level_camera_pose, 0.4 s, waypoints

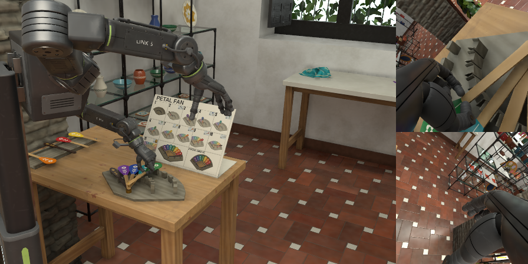R 34 340 1022, 0 100 0, 85 0 53, 81, tips 13 -10 103, 18 89 104, 3 90 105, -11 90 102, -24 88 86. L -193 752 1488, 1 100 4, -86 -1 51, 5, tips 15 -26 90, 16 -48 92, 6 -38 53, -9 -36 47, -18 -35 42. Base. Camera 1639, 1 36 93, 100 -2 0
R508585506500600500585500553081t500500500i500500500m500500500r500500500l500500500 L452688622501600504414499551005t500500500i500500500m500500500r500500500l500500500 B500500500

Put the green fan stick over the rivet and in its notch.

L452689622501600505414499551000t501495498i500504498l501501501
